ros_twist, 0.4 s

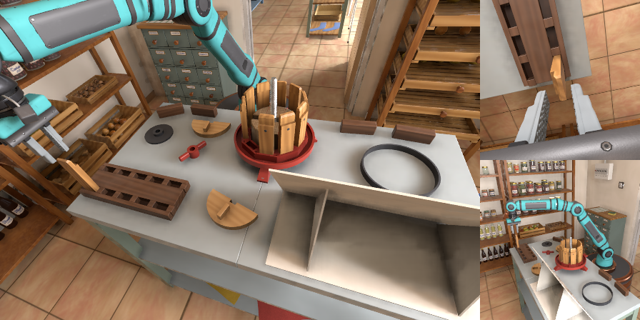R 761 -545 173, 0 1 -100, 91 -41 0, 28. Camera 1179 -123 508, -68 0 -74, 11 99 -10

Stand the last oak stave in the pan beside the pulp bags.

twist: {linear: {x: 0.003, y: -0.001, z: -0.022}, angular: {x: -0.02, y: 0.01, z: 0.00}}
gripper: {position: 0.028}
